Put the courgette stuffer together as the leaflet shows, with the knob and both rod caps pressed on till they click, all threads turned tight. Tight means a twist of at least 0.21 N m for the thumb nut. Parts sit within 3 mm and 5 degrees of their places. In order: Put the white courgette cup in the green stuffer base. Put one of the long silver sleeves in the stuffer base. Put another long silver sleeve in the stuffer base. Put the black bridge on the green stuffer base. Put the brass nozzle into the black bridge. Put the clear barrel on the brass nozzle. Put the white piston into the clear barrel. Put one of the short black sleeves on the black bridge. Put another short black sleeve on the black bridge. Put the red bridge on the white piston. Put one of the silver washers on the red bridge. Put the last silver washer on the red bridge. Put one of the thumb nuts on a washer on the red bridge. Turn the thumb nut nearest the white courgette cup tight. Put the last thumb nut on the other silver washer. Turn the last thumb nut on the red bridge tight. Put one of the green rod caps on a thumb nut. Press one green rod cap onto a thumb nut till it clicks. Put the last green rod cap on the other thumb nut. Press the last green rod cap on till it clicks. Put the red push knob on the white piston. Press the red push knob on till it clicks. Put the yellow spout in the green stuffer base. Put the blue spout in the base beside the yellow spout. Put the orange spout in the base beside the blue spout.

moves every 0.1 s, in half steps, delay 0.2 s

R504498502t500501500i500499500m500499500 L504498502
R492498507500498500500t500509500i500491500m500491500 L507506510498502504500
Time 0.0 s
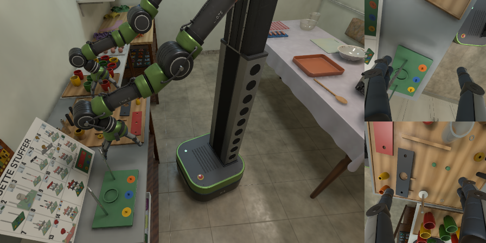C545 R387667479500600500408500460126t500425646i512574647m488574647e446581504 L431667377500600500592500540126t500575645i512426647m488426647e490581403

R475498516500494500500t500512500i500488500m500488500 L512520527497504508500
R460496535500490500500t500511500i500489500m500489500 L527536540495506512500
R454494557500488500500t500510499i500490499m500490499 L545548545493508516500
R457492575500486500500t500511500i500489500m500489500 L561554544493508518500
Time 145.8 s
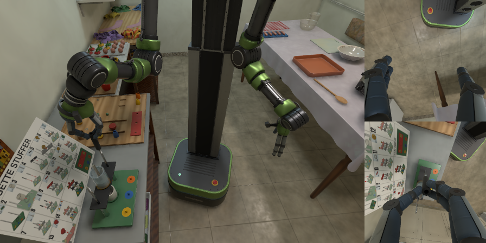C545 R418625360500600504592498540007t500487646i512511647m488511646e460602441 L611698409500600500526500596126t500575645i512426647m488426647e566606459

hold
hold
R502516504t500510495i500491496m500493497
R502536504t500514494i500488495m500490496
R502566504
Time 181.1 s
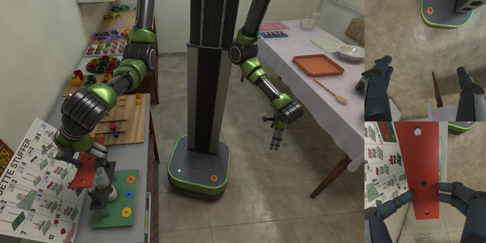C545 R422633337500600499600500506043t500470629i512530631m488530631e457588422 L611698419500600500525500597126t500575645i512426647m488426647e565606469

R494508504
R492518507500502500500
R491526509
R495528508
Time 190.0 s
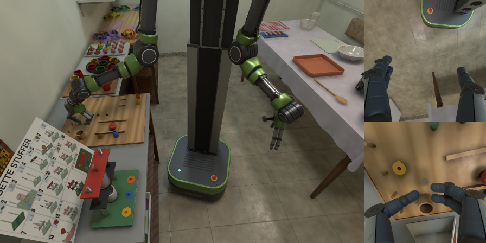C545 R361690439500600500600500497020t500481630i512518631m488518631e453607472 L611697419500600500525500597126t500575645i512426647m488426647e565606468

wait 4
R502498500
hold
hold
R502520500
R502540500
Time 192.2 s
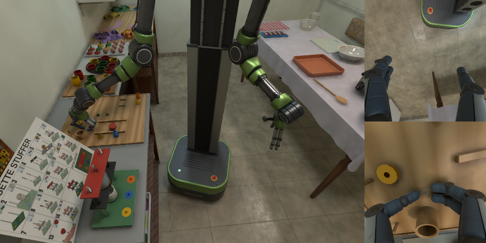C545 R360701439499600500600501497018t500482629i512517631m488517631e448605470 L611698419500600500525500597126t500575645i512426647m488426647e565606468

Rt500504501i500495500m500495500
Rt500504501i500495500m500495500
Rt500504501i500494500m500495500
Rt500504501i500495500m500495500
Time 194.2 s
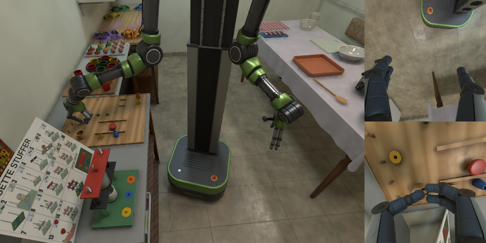C545 R366680432500600500600500501002t500489629i512508631m488508631e458607473 L611697419500600500525500597126t500575645i512426647m488426647e565606468

R570422408498490498500
R572424408498492498500
R572426406498492498500
R574428405500492500500
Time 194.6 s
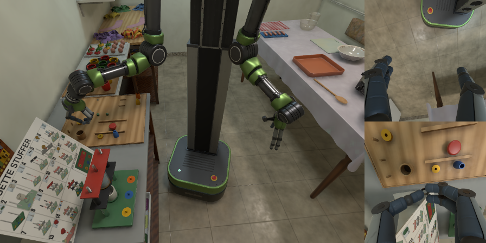C545 R377667417499600501600501506002t500489629i512508631m488508631e461608473 L611698419500600500525500597126t500575645i512426647m488426647e565606468

R574430403500490500500
R574430403500490500500
R574432403498490498500
R574434403498492498500
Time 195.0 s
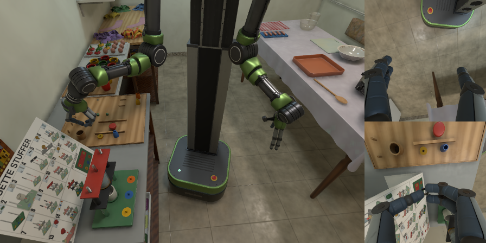C545 R389655401499600500599501511002t500489629i512508631m488508631e461607470 L611698419500600500525500597126t500575645i512426647m488426647e565606468

R576436403500492498500
R577438401500492500500
R579442401500490500500
R579448401500490500500
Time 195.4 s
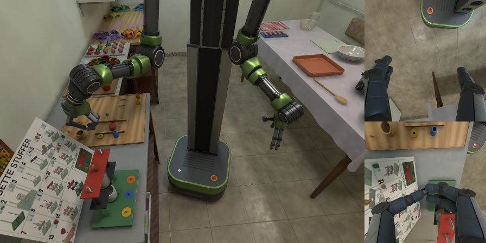C545 R401644385499600500599501516002t500489629i512508631m488508631e459606462 L611698419500600500525500597126t500575645i512426647m488426647e565606468

R574462405500492498500
R566482414500492498500
R546506441
R526524468
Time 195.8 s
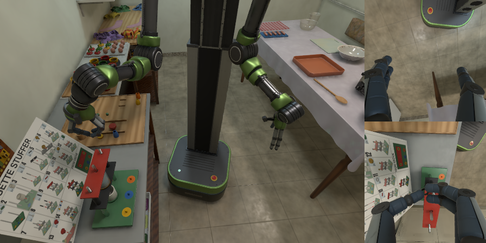C545 R413636369499600501598501521002t500489629i512508631m488508631e459603451 L611698419500600500525500597126t500575645i512426647m488426647e565606468

R511524489498498500500
hold
hold
hold
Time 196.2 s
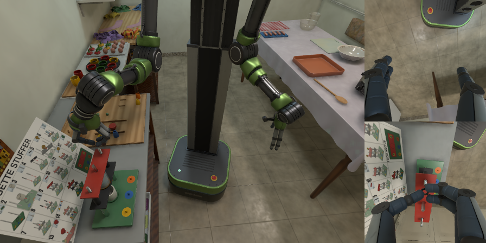C545 R419638361500600501597500523002t500489629i512508631m488508631e459601446 L611698419500600500525500597126t500575645i512426647m488426647e565606469

hold
R502512502
R504526502
R504530502
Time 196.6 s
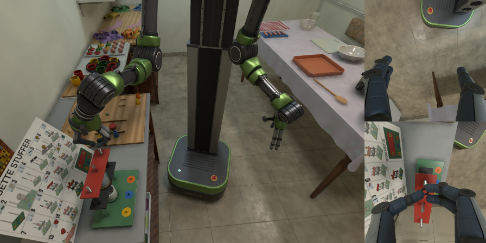C545 R419639361500600500597500524002t500489629i512508631m488508631e459602446 L611698419500600500525500597126t500575645i512426647m488426647e565606469

R502526502
R500522502
R500518502
R500512502
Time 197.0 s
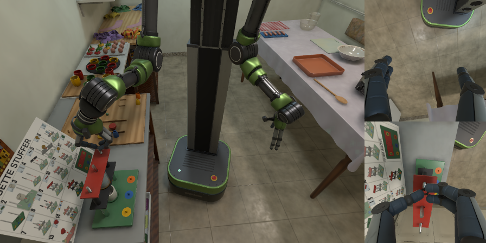C545 R419643361500600500597500524002t500489629i512508631m488508631e460602447 L611698419500600500525500597126t500575645i512426647m488426647e565606468

Ri500499499m500499499
hold
hold
R502514502
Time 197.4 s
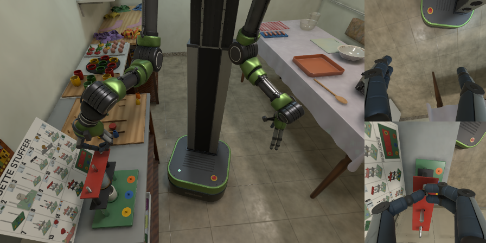C545 R419645361500600500597500524000t500490629i512507630m488508630e460602447 L611698419500600500525500597126t500575645i512426647m488426647e565606468

R502524502
R502530502
R502530504
hold
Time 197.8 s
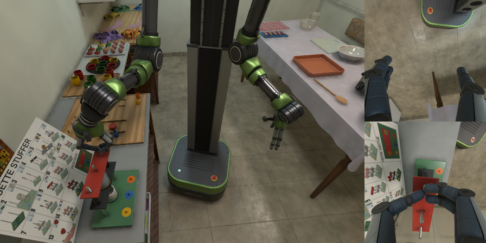C545 R419647361500600500597500524001t500489629i512507630m488507630e460602447 L611698419500600500525500597126t500575645i512426647m488426647e565606468

hold
hold
R504500502
hold
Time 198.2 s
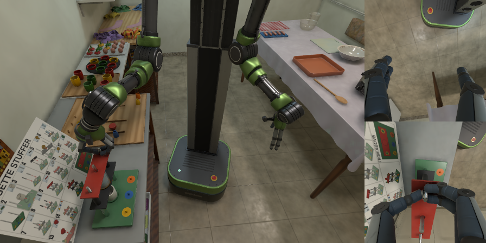C545 R419651361500600500597500524001t500489630i512507630m488507630e460602448 L611698419500600500525500597126t500575645i512426647m488426647e565606469

hold
hold
hold
Rt500500499i500502500m500502500
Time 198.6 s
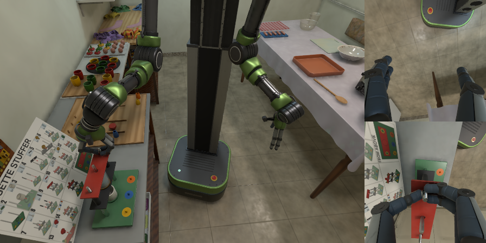C545 R419651361500600500597500523001t500488630i512507630m488507630e460602448 L611698419500600500525500597126t500575645i512426647m488426647e565606469

Rt500497500i500506501m500506501
Rt500496500i500508501m500508501
Rt500496500
Rt500497500
hold
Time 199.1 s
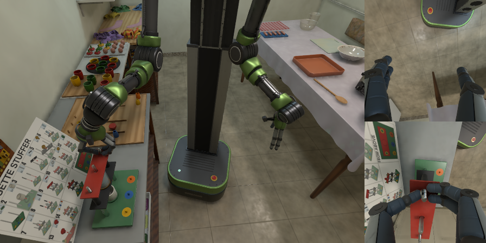C545 R419651361500600500597500524010t500485630i512512631m488513631e460602448 L611698419500600500525500597126t500575645i512426647m488426647e565606469

hold
Rt500499500
hold
hold
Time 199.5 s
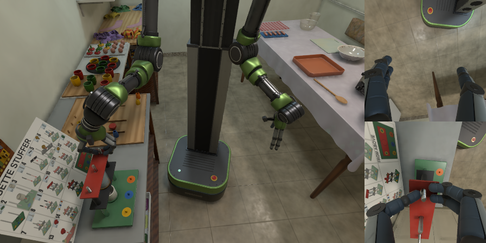C545 R419651361500600500597500524014t500483629i512515631m488515631e460602448 L611698419500600500525500597126t500575645i512426647m488426647e565606468

hold
Rt500501500
hold
Rt500492500i500509500m500509500
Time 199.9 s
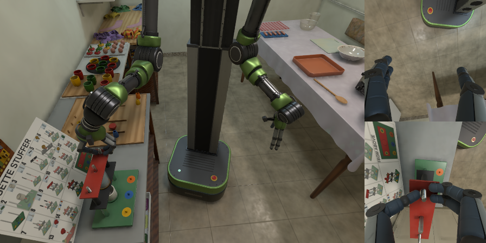C545 R419651361500600500597500524015t500483629i512515631m488515631e460602448 L611698419500600500525500597126t500575645i512426647m488426647e565606468

Rt500485500i500515500m500515500
Rt500485500
Rt500489500
hold
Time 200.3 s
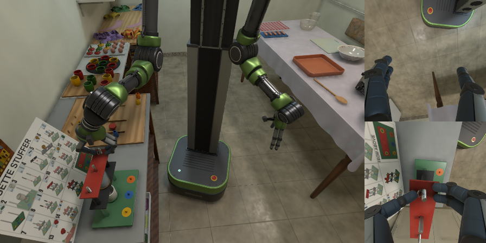C545 R419651361500600500597500524038t500472629i512526631m488527631e460602448 L611698419500600500525500597126t500575645i512426647m488426647e565606468

Rt500499500
Rt500502500
hold
hold
hold
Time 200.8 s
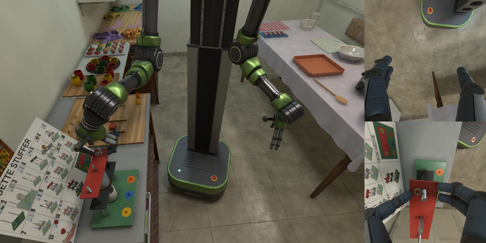C545 R419651361500600500597500524045t500468629i512530631m488530631e460602448 L611698419500600500525500597126t500575645i512426647m488426647e565606468

R500490502500500494500
R502484502503500488500
R502482502505500480500
R502486502506500474500
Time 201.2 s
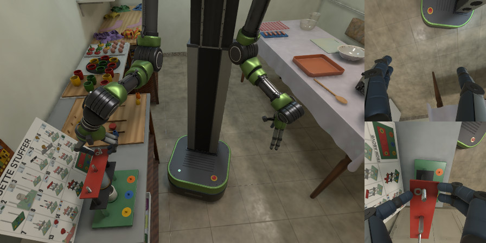C545 R419650361501600500597499523044t500469629i512530631m488530631e460602448 L611698419500600500525500597126t500575645i512426647m488426647e565606468

R502492500506500474500
R502494502505500478500
R502496502503500486500
hold
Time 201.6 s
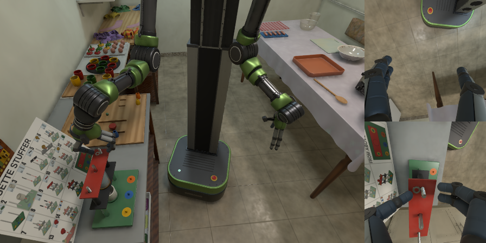C545 R420648361514599503596486523044t500469629i512530631m488530631e457601445 L611698419500600500525500597126t500575645i512426647m488426647e565606468

hold
hold
hold
Rt500508500i500491500m500491500
Rt500503500i500499500m500499500
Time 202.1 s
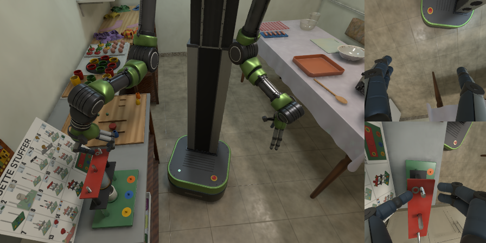C545 R420648361519598504595481523044t500469629i512530631m488530631e456600443 L611698419500600500525500597126t500575645i512426647m488426647e565606469

Rt500506498i500495498m500495498
Rt500505500i500494499m500495499
Ri500495500m500495500
Rt500504501i500496501m500496501
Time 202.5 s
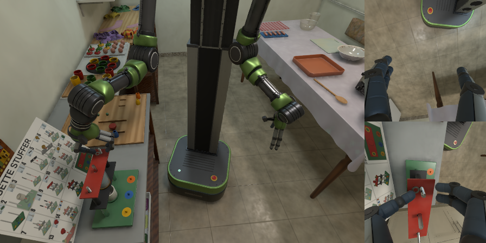C545 R420648361519598504595481523034t500474629i512525630m488526630e456600443 L611698419500600500525500597126t500575645i512426647m488426647e565606469

Rt500504501i500496501m500496501
Rt500504498i500497499m500497499
Rt500509495i500493497m500493497
Rt500501500i500499500m500498500
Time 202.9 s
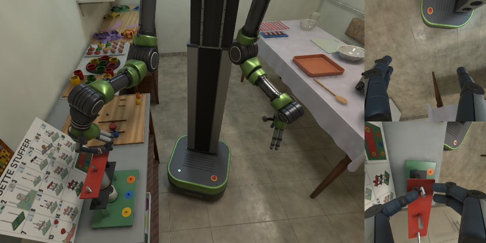C545 R420648361519598504595481523023t500480630i512520631m488520631e456600443 L611698419500600500525500597126t500575645i512426647m488426647e565606469

Rt500498502
hold
hold
R500502502
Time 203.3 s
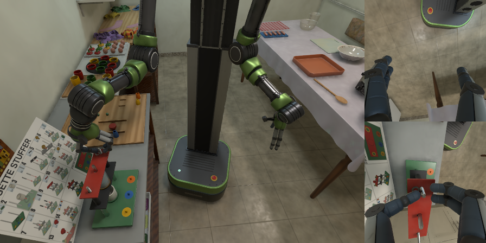C545 R420648361519598504595481523018t500482629i512517630m488517630e456600443 L611698419500600500525500597126t500575645i512426647m488426647e565606469

R500506502
R500510502
R502510500
R502508498
R502506494
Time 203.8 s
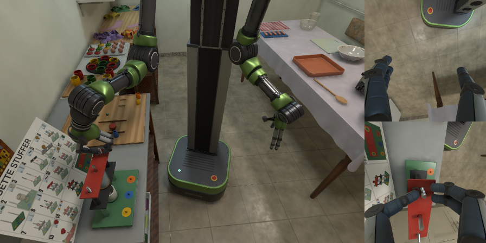C545 R420649361518598504595481523020t500481629i512518631m488517631e456600443 L611698419500600500525500597126t500575645i512426647m488426647e565606469

R505504488
R507504482
R509502479
R510502477t500498502
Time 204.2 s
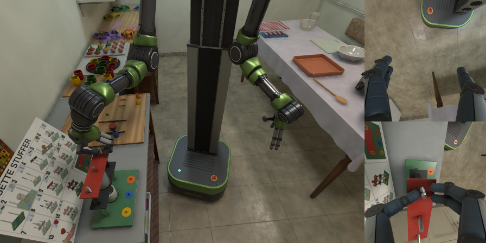C545 R420650360518598504595481523018t500482628i512518631m488518631e456600442 L611698419500600500525500597126t500575645i512426647m488426647e565606468

R512502477
R514502477t500497502
R513500479
R509492483500500502500t500496502
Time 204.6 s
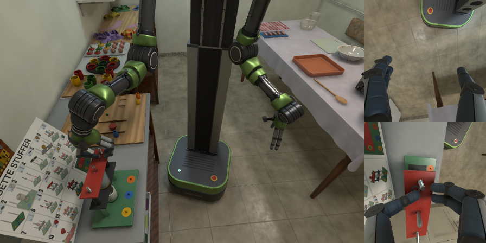C545 R422650356518598504596481523018t500483628i512518631m488518631e455598439 L611698419500600500525500597126t500575645i512426647m488426647e565606468

R501476490500500506500t500496502
R492460495497500512500t500497502
R482450499493500522500t500501500
R480454501492500526500t500502499
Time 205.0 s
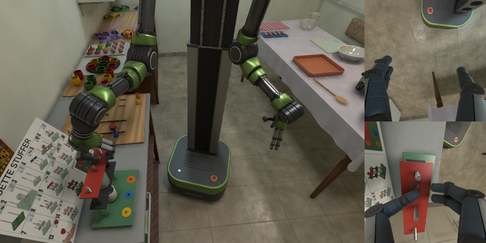C545 R423649353517598505596482523021t500480630i512518631m488518631e456597437 L611698419500600500525500597126t500575645i512426647m488426647e565606468

R480462501494500526500
R486474501497500520500
hold
R496494502
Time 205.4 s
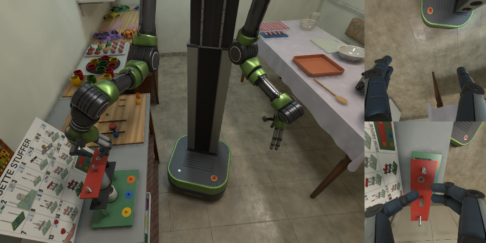C545 R420642352505600501597495523020t500480630i512518631m488518631e457598438 L611698419500600500525500597126t500575645i512426647m488426647e565606469

hold
hold
hold
hold
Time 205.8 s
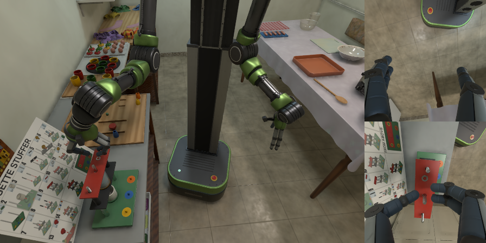C545 R419640352500600500597500523020t500480630i512518631m488518631e458598438 L611698419500600500525500597126t500575645i512426647m488426647e565606469

hold
R500502504498506500500
R500506506498514500500
R499510512500524500500
R499514514500532500500
R499524514500534500500
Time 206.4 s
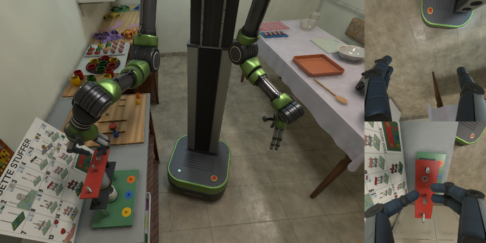C545 R419640352500600500598500521020t500480630i512518631m488518631e458598439 L611698419500600500525500597126t500575645i512426647m488426647e565606469

R499534514500532500500
R499540510500522500500
R499540508
R500534504500506500500
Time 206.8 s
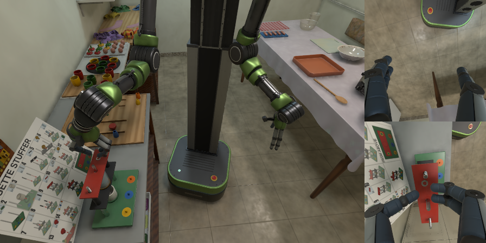C545 R418644354500600500600500503020t500480630i512518631m488518631e458598438 L611698419500600500525500597126t500575645i512426647m488426647e565606469

R500526504
R500516502
R500508502
hold
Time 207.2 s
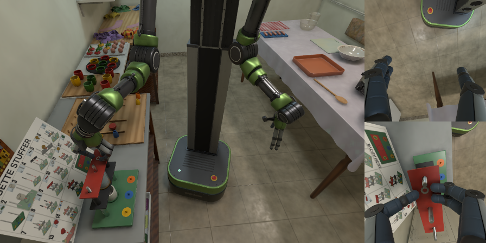C545 R418650355500600500600500497020t500480630i512518631m488518631e458598438 L611698419500600500525500597126t500575645i512426647m488426647e565606469

hold
Rt500504500i500496500m500496500
Ri500495500m500495500
Rt500504500i500495500m500495500
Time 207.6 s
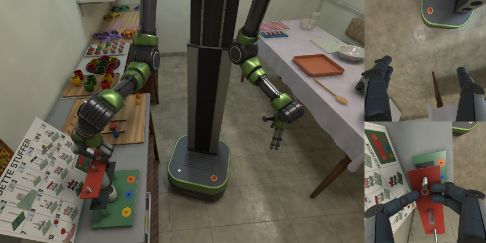C545 R418651355500600500600500497019t500481629i512518631m488517631e458598438 L611698419500600500525500597126t500575645i512426647m488426647e565606469

Rt500504501i500495500m500495500
Rt500504501i500495500m500495500
Rt500504501i500495500m500495500
Rt500504500i500495500m500495500
